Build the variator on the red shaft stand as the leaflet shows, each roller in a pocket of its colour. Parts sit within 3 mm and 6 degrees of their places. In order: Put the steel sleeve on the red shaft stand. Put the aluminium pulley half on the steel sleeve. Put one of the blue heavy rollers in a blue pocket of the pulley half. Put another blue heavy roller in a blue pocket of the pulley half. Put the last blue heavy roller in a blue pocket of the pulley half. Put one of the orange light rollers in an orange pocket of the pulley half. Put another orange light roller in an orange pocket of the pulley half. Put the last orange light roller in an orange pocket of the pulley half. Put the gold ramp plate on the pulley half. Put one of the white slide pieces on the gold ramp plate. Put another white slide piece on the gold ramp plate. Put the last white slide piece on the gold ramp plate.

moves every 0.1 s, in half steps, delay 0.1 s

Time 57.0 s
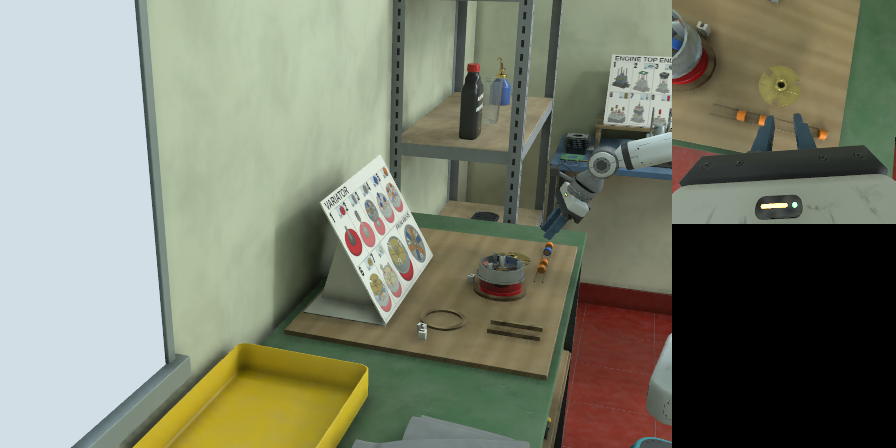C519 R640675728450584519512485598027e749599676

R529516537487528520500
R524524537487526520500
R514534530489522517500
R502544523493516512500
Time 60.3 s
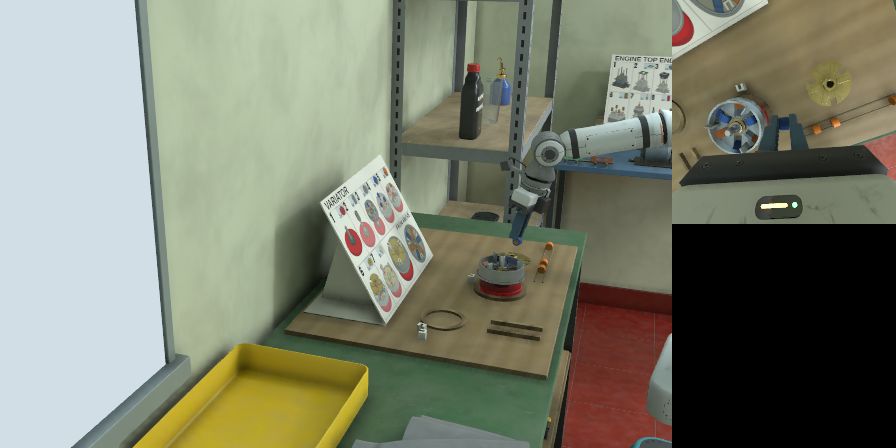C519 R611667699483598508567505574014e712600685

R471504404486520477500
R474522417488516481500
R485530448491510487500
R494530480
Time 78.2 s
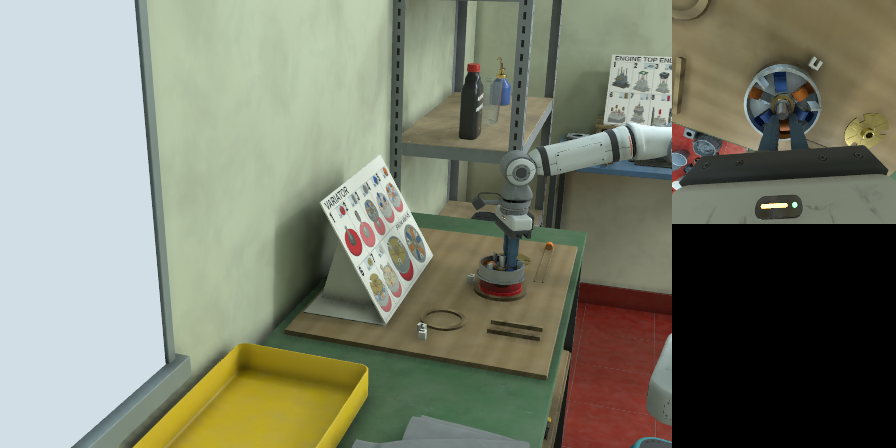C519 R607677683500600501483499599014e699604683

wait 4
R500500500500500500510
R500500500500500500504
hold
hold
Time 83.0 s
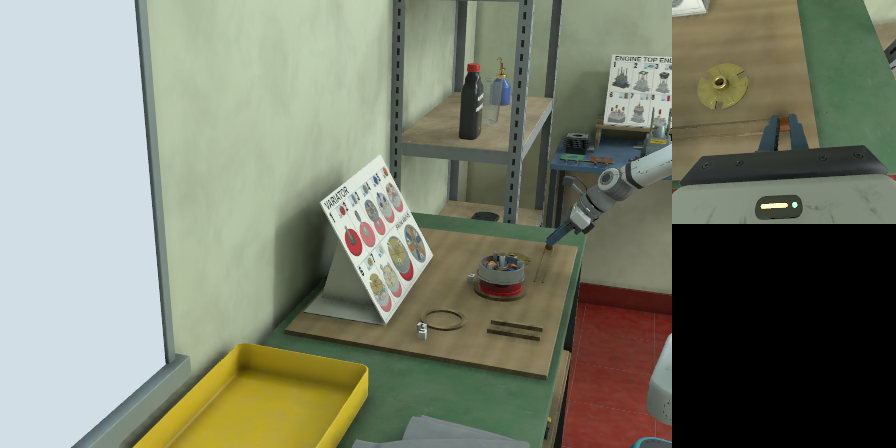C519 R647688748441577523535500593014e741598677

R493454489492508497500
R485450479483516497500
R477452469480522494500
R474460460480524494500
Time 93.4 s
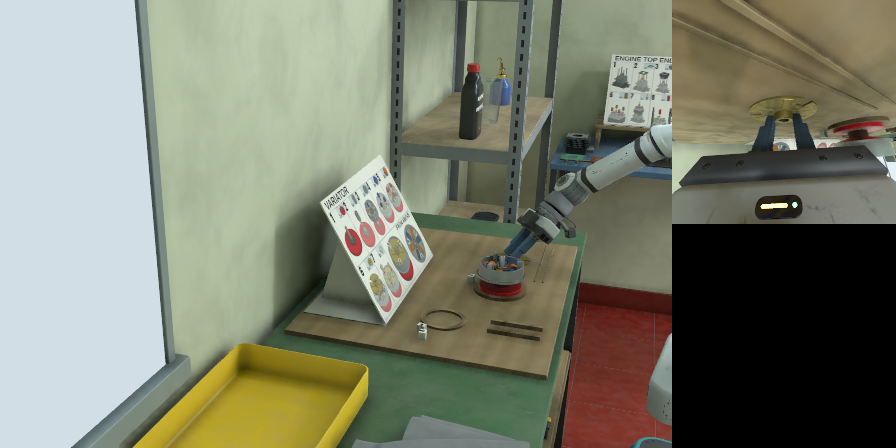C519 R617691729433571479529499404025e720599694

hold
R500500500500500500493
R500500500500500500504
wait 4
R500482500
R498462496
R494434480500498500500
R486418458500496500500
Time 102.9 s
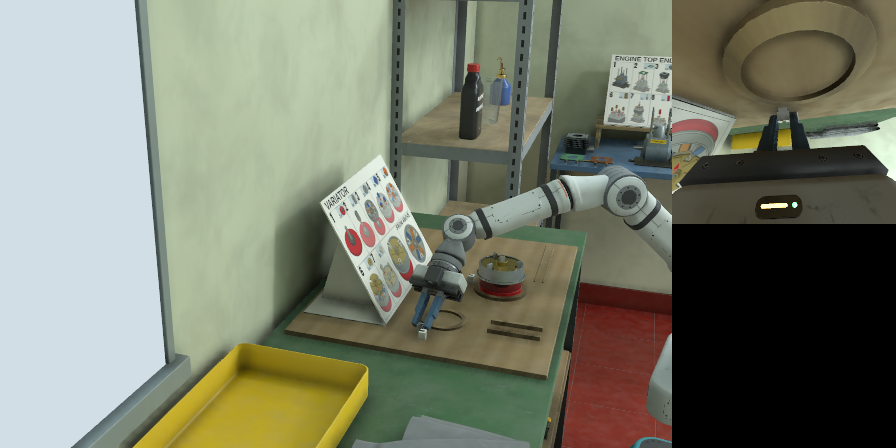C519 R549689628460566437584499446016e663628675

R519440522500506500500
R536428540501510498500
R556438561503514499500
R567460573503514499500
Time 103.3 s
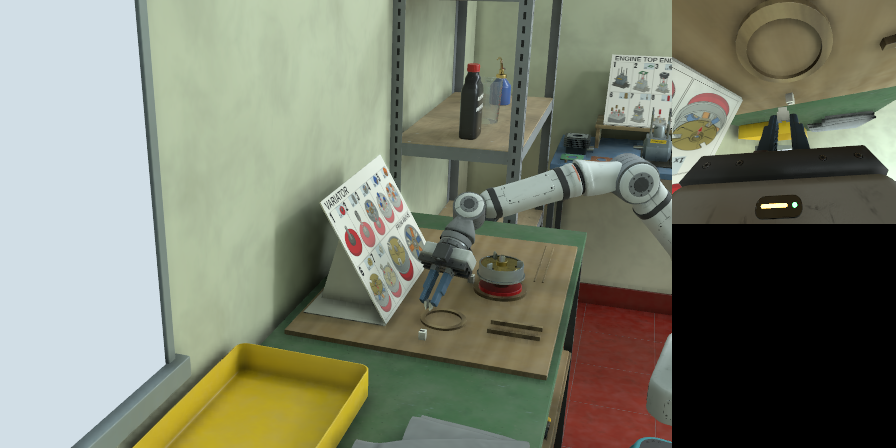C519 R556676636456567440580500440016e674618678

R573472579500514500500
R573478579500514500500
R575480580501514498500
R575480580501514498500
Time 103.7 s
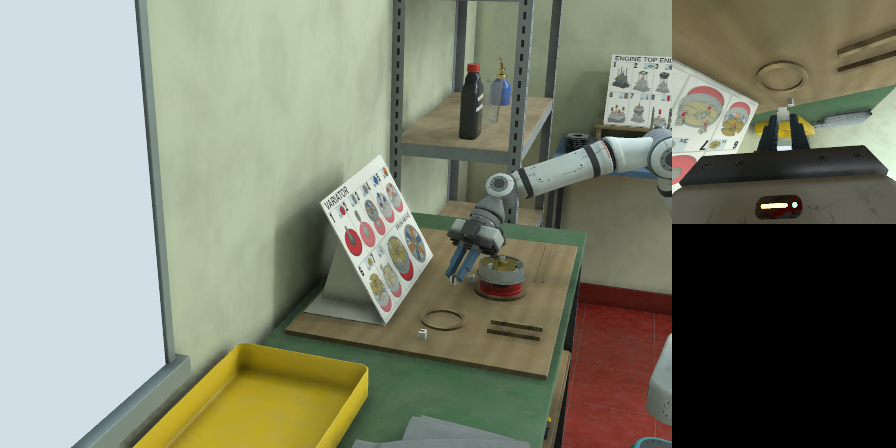C519 R571671651450567445574500433016e688609683

R575480580500514500500
R573482579500514500500
R566490572500512500500
R554500560501510498500
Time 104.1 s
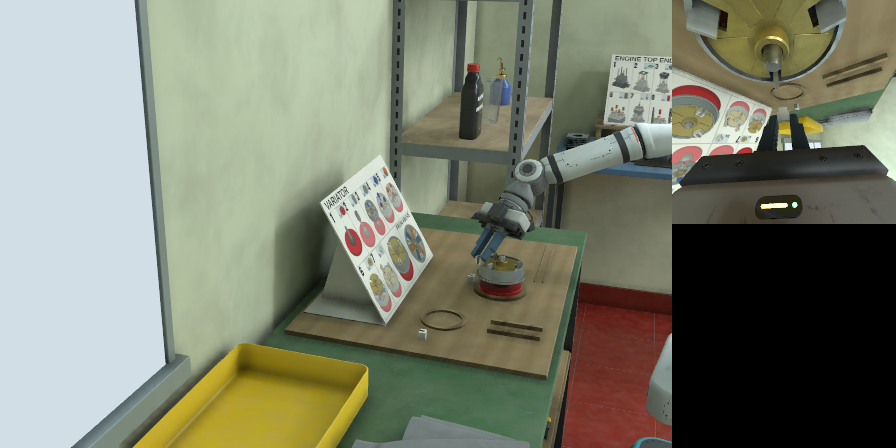C519 R588666670443566451565500424016e711601686

R531510536
R514514516
R502510504500500500500
hold
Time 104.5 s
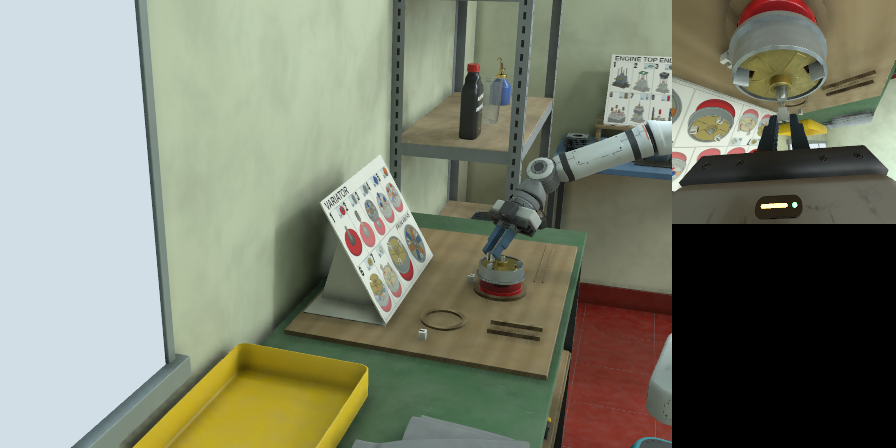C519 R593668675443567452564500423016e714600687

hold
hold
R500500500
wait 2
R500502500
R500506500
R500508500
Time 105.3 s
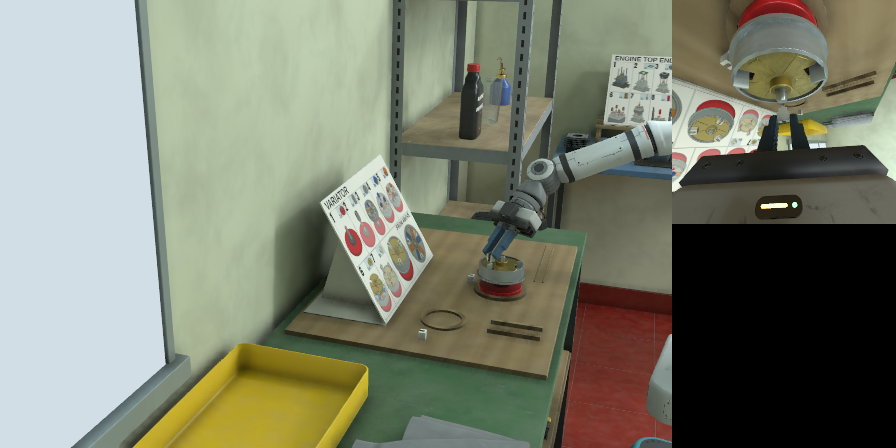C519 R593669675442566452564500423016e714600687

R500510500
R501510498
R499510497
R498510499
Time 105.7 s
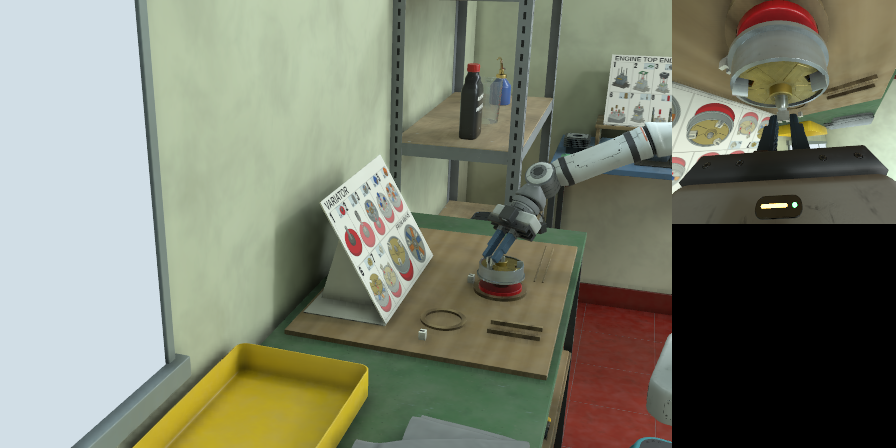C519 R593671675443566452564500423016e713600687

R498508499
R500506500
hold
hold
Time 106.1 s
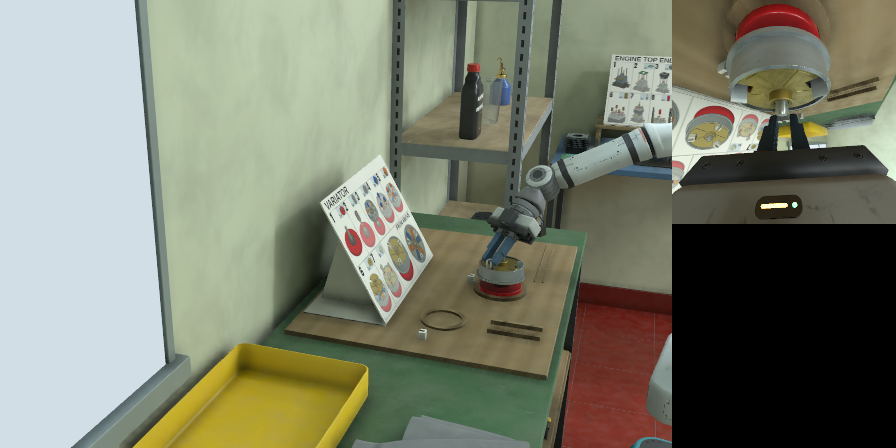C519 R593673675443566452564500423016e713600687

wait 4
R500500500
R500502500
R500508500
R500510500
R500508500
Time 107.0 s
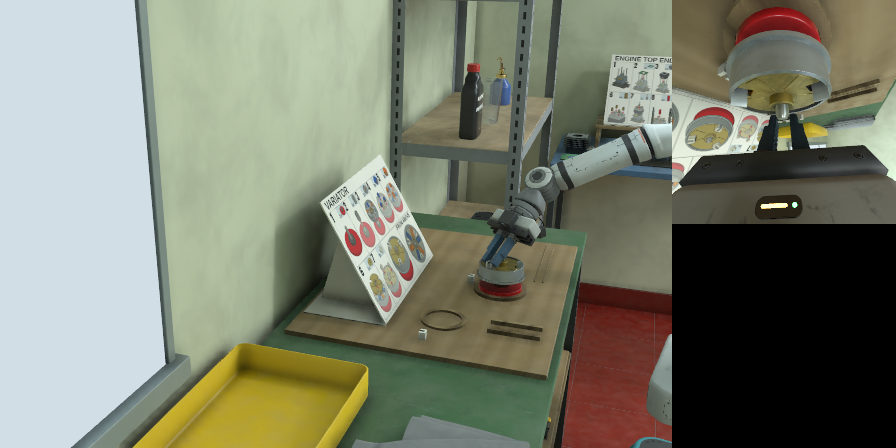C519 R593674675443566452564500423016e712600687

R500504500
R500502500
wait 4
R500500500500500500510
R500500500500500500506
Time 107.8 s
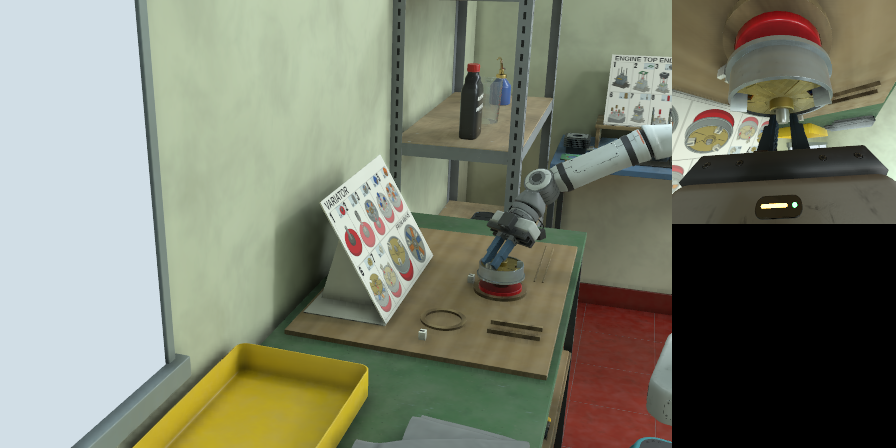C519 R593674675442566452564500423016e712600687

hold
hold
hold
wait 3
R503482502
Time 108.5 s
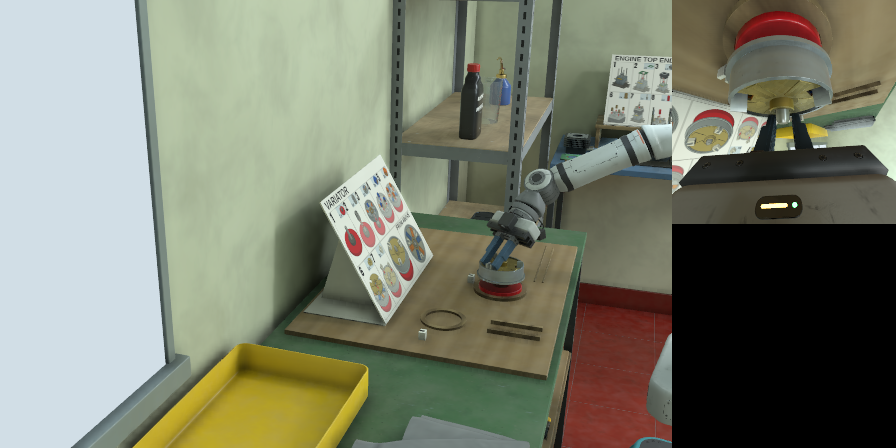C519 R593675675442566452564500423022e712600687

R504464505
R506452506511492502500
R500452507522482502500
R493460507527478503500
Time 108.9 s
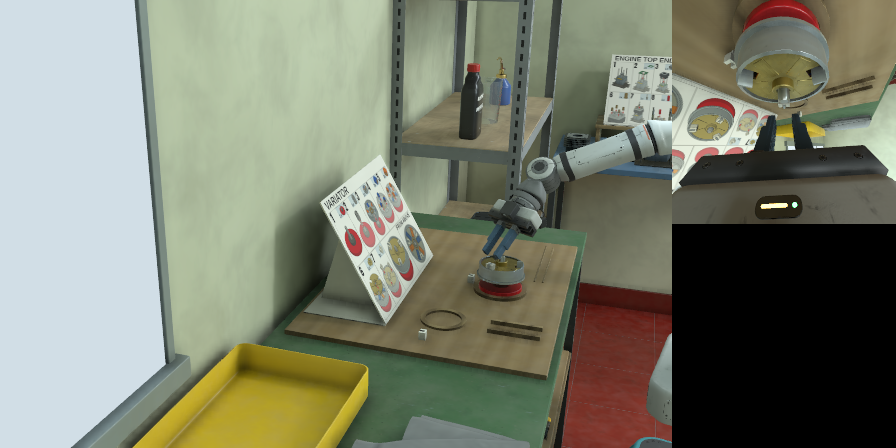C519 R593665676445570454568506427022e715600687

R487470509528476504509
R481478507528474504500
R476482508527474503500
R472488511527472503500
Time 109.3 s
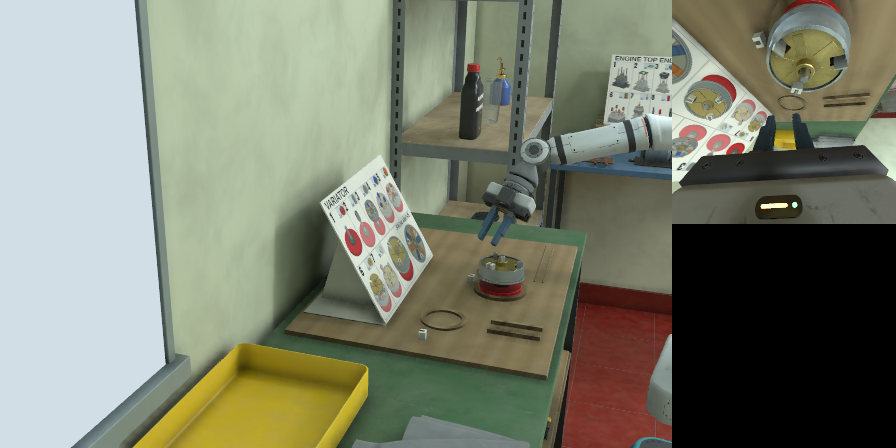C519 R589660678451578460580522445031e710601687

R472490511527472503500
R478492517525472502500
R482492524525472502500
R491490530523470501500
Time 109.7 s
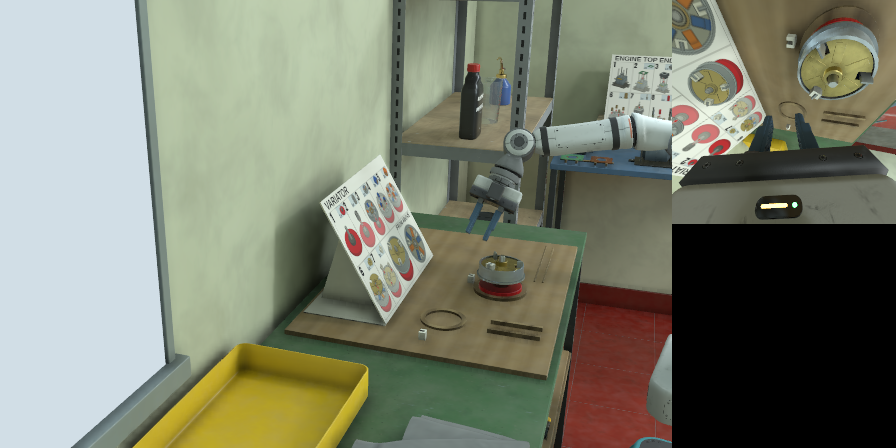C519 R584658682459584466590531469031e701603688

R498492529523470501500
R502496530523470501500
R506500528522468499500
R508510524522468499500
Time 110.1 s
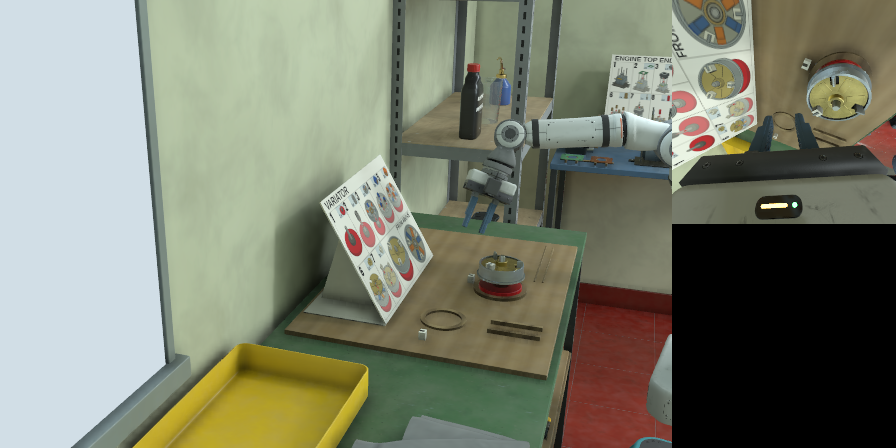C519 R585657688466590472594534497031e697605689

R508520521521468497500
R505526515521468497500
R501530513521468497500
R502530508519468496500
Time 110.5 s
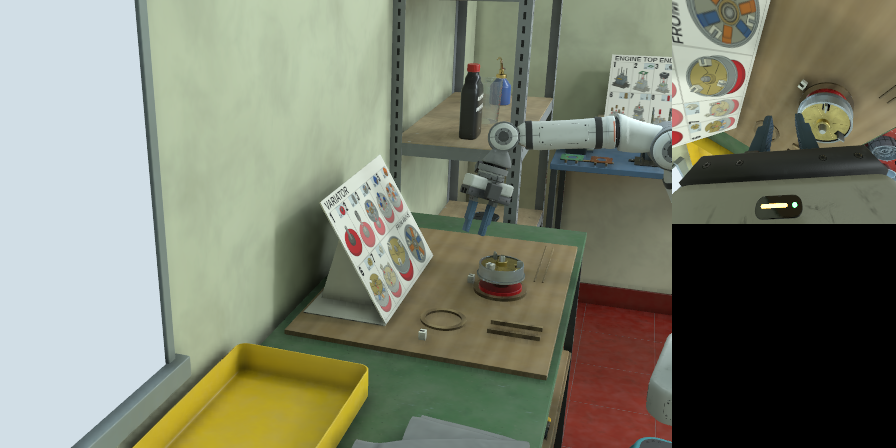C519 R586662692474594479592531525031e693607690

R501532506518468495500
R502532504517466496500
R502530504515466495500
R502532504516466494500
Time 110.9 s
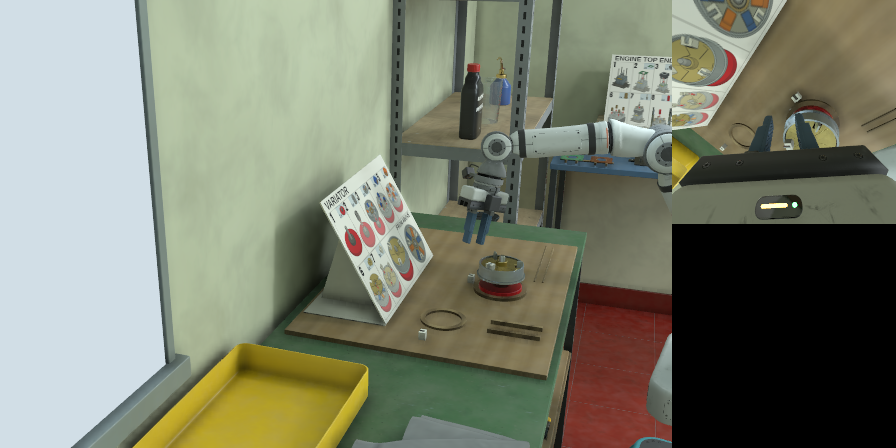C519 R586669693482597485583523551031e689609689

R501532503517466492500
R502532501514466492500
R501532503513466491500
R501530503513466491500
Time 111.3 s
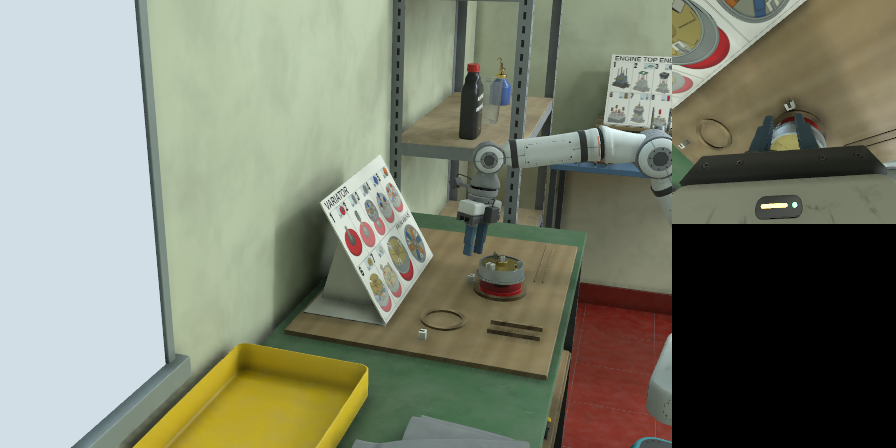C519 R587677694492599493567511573031e684611688

R500532500513466491500
R500534500511466490500
R500536500508470491500
R502540501506482494500
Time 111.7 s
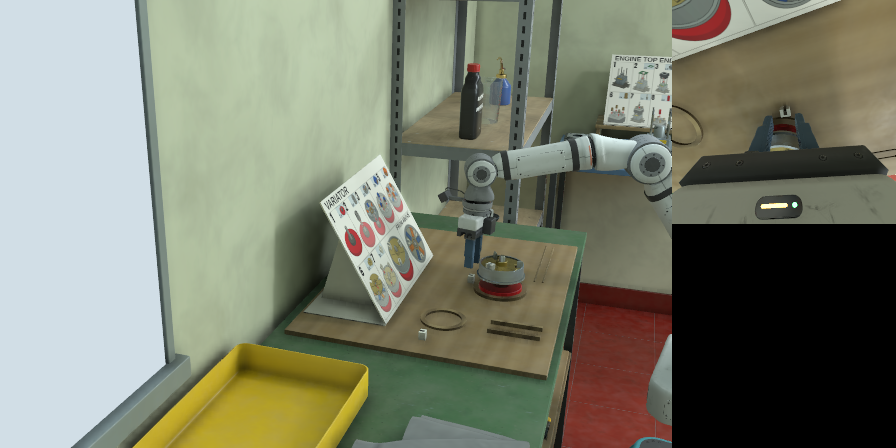C519 R586684694499600499547501588031e680614687

R502540501504492498500
R500530500
R500516500
hold
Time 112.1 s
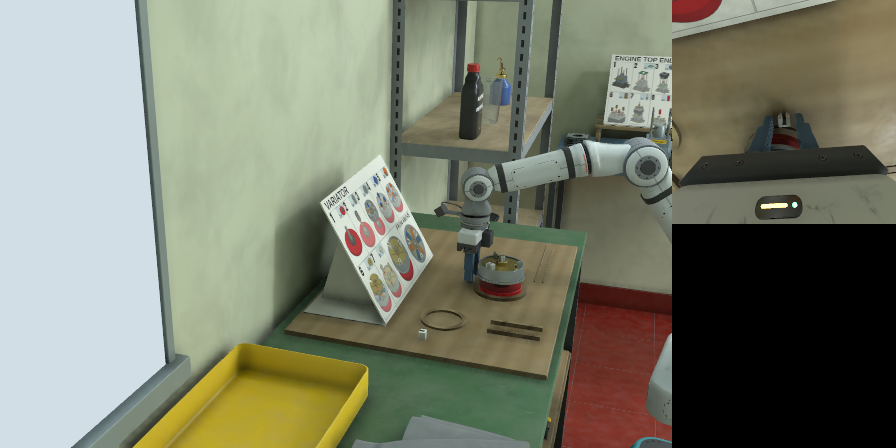C519 R587691694501600501544499590031e678615687

R500500500
hold
hold
hold
R500500500500500500481
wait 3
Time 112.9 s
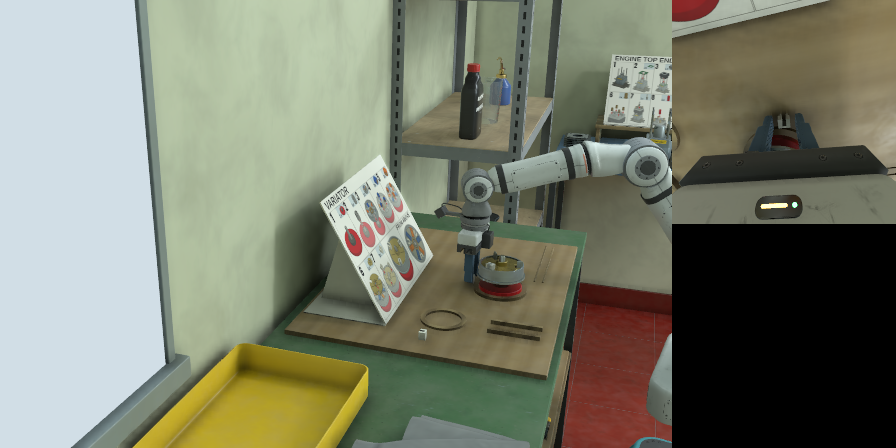C519 R587691694501600501544499590027e678615687

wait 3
R500498500500500500494
hold
R500500500
hold
hold
R499486502500496500500
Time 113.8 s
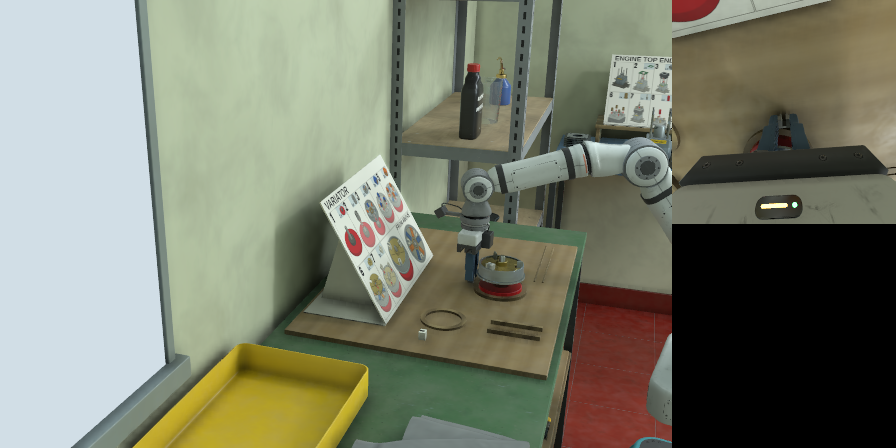C519 R587691694501600501544499590016e678615687

R495470504500490500500
R493460507500480500500
R492456509502470501500
R495456508502466501500
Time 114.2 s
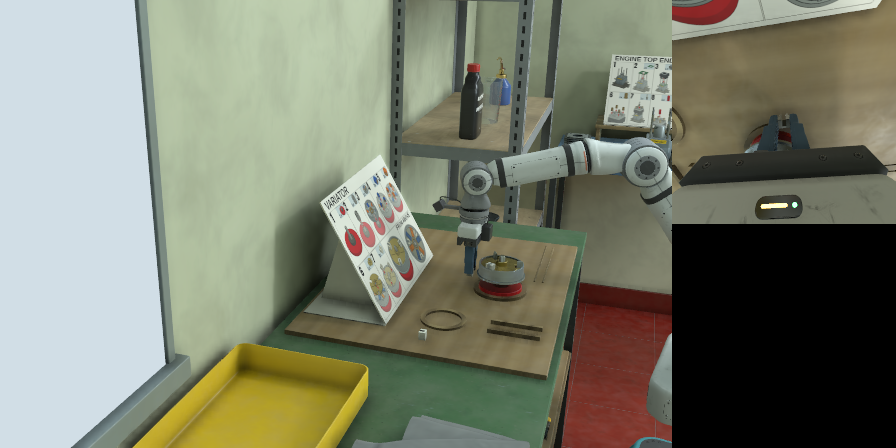C519 R585684695500600501533499594016e678615688

R497458508502464501500
R498462506500462500500
R502464504501462498500
R504468500503462499500
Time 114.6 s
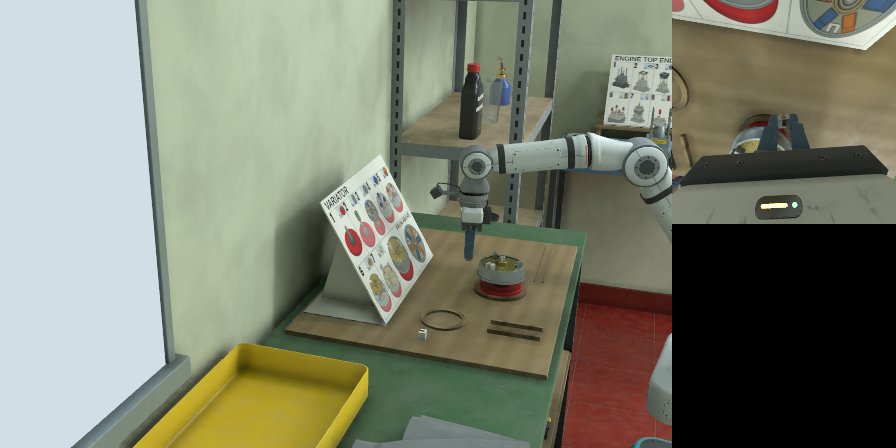C519 R585676697500600501509499600016e678615688

R507472497502462501500
R509474496502462501500
R509476496501462498500
R510480495501462498500
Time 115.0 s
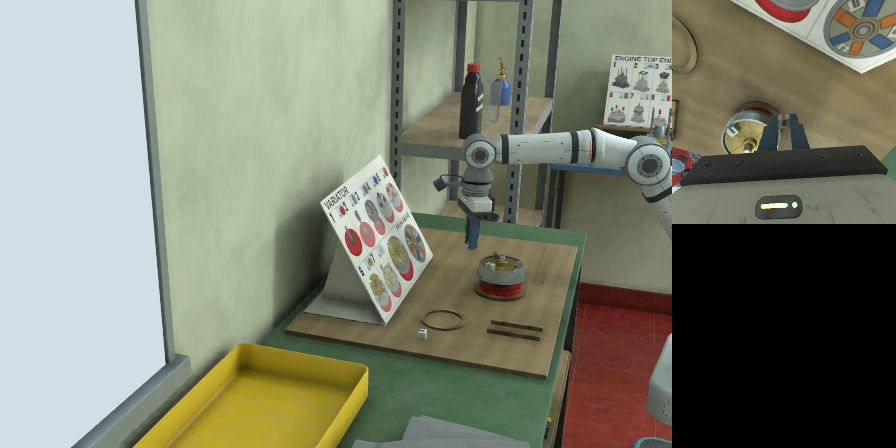C519 R586669696499600502477498597016e680614687

R511484493500462500500
R514484492500462500500
R514486492501462498500
R514488492501462498500
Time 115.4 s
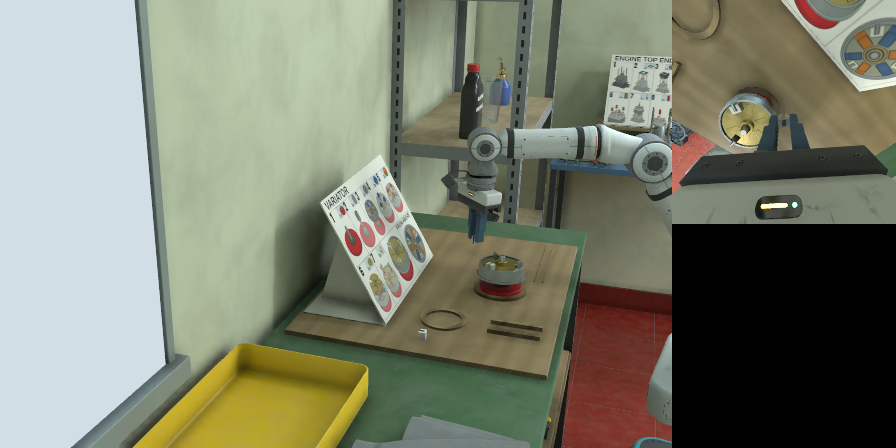C519 R589666695499600502450498586016e683612687

R517490492500462500500
R520492491500462500500
R518492490500462500500
R516494489500462500500
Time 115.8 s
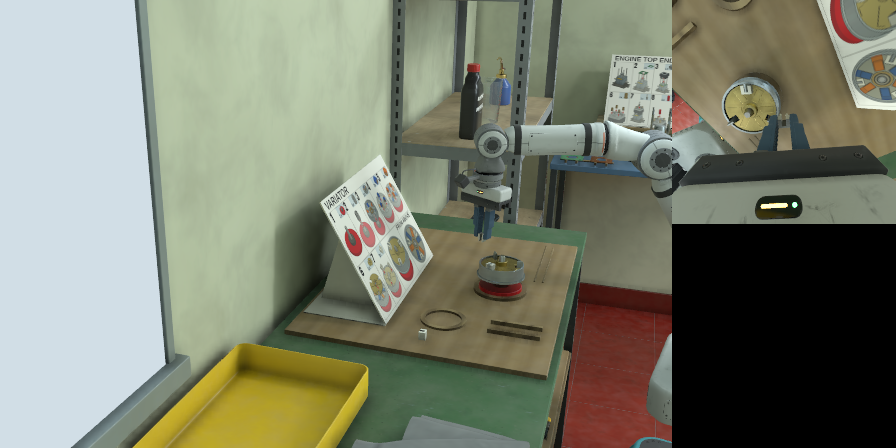C519 R592664693499600502429498571016e686610686

R518496490501462498500
R520496491501462498500
R520498491500462500500
R520498491500462500500
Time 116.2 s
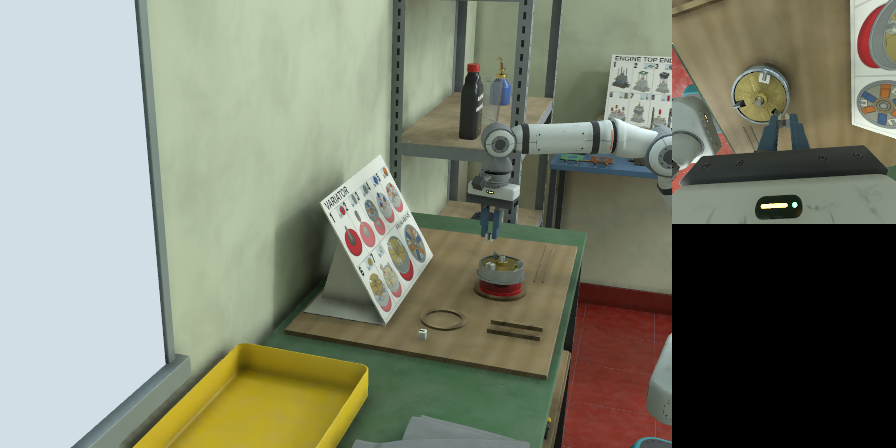C519 R596663691499600502410499544016e691608685

R518500490501462498500
R518500490500462500500
R518500490500462500500
R518500490500462500500
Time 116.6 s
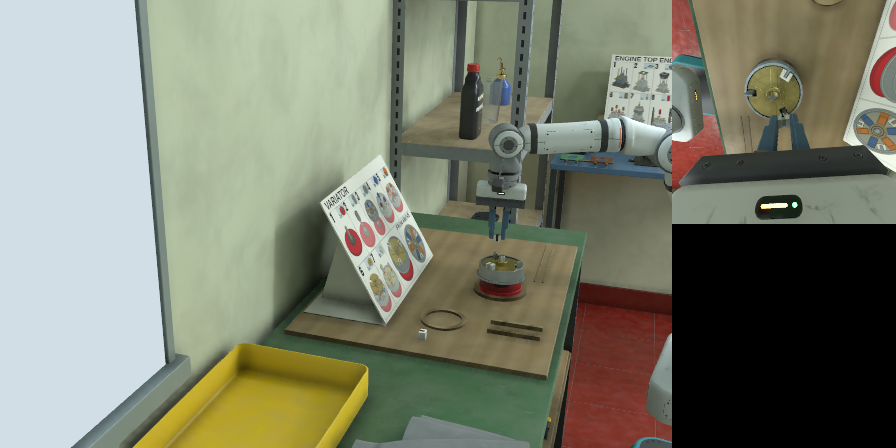C519 R601663689499600501401499516016e695606684

R516500489499462497500
R515500491499462497500
R515502491500462500500
R515502491500462500500
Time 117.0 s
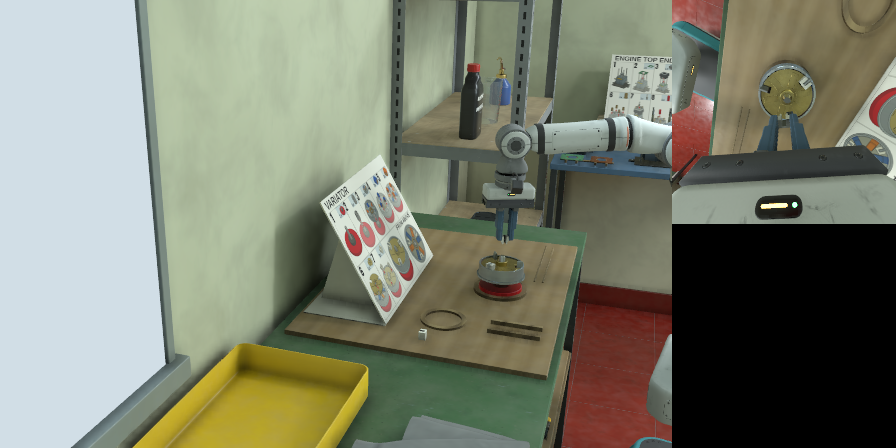C519 R604663687500600501401500490016e697605684

R515500491498462499500
R511502490498462499500
R511502490500462500500
R511502490500462500500
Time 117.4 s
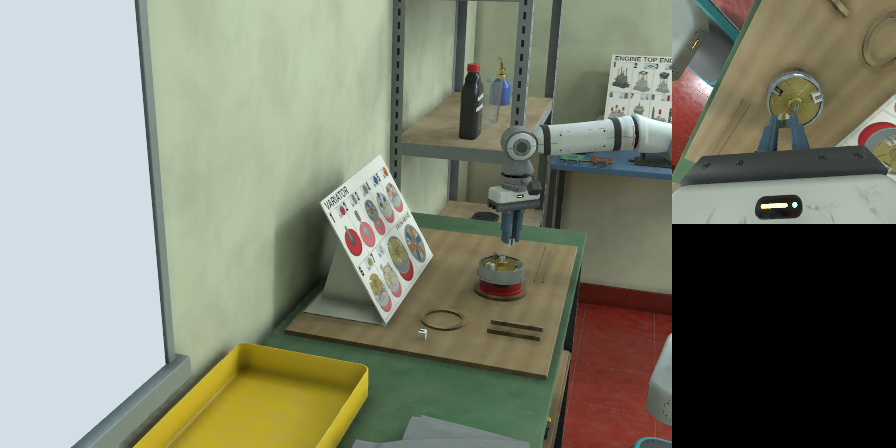C519 R607663684500600500409500458016e701603683

R510502492500462500500
R508502491500462500500
R508504491500462500500
R506506490498462499500
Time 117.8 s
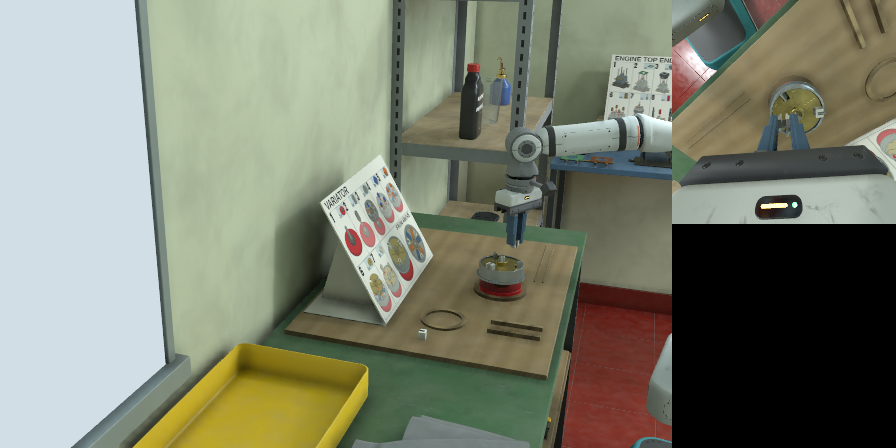C519 R609664682500600500425500434016e703603683

R506506490498462499500
R505508489500462500500
R504510490500464500500
R504512490500468500500
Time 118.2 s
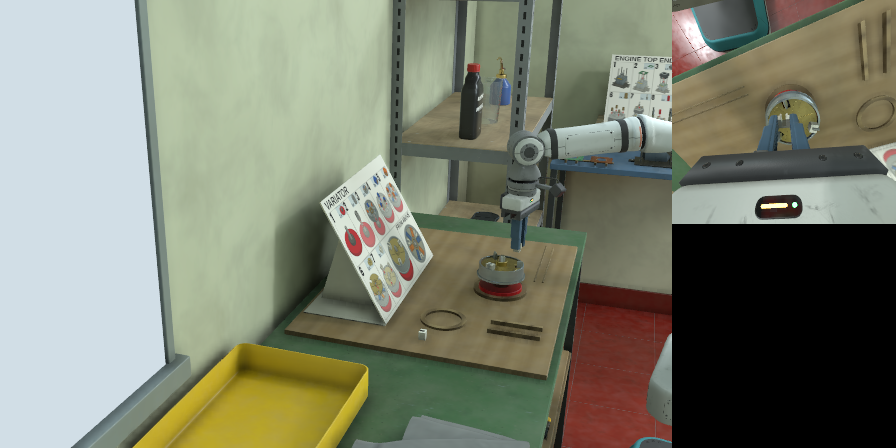C519 R610666680501600499448500415016e703603682

R503514492500474500500
R502512494500482500500
R500512496500490500500
hold
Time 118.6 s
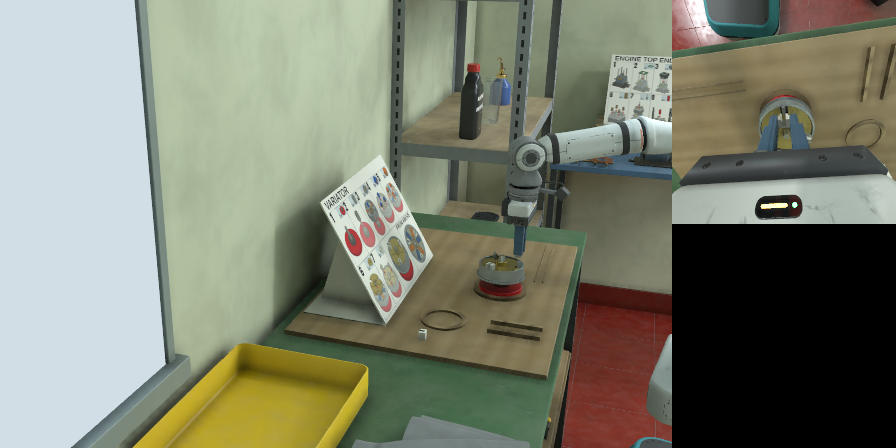C519 R611669679501600499463500407016e703603682

hold
hold
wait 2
R499502502
R499504502
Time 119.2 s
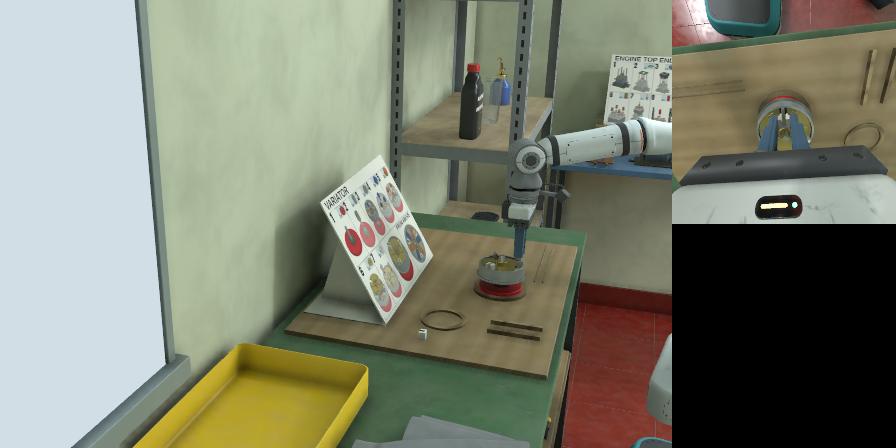C519 R611669678501600499464500407016e703603682

R500506500502500501500
R500508500
R502510501
R503512499
